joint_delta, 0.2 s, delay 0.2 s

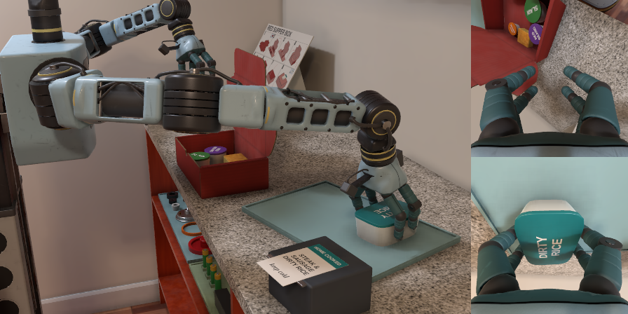R joints 97 49 -111 51 112 -67 -111, 626 -420 921, 24 14 -96, -33 94 6, 71, tips 18 -44 131, 19 43 131, -19 44 131, -19 -45 131. L joints 84 78 -64 122 109 -81 -19, 424 217 1065, 20 -43 -88, -37 80 -47, 40, tips 19 28 131, 19 -28 131, -19 -28 131, -19 28 131. Torso joints 673. Base. Camera 106 -1283 1389, 25 91 -33, 96 -27 -3

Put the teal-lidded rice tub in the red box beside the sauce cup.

R532505509506490464509485t500510500i500482499m500482499r500519499 L500502500502501501500500t500501500i500500500m500500500r500500500
